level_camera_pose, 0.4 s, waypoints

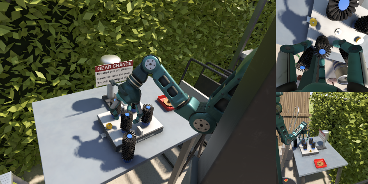R 2 481 518, -2 100 1, 93 2 37, 69, tips 0 -42 152, 37 21 152, -37 21 153. Base. Camera 624, 6 57 82, 100 -10 0
R500620379498600501593502537069t500500500i500500500m500500500 B500500500

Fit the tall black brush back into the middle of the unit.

R503611363499600500593501537069
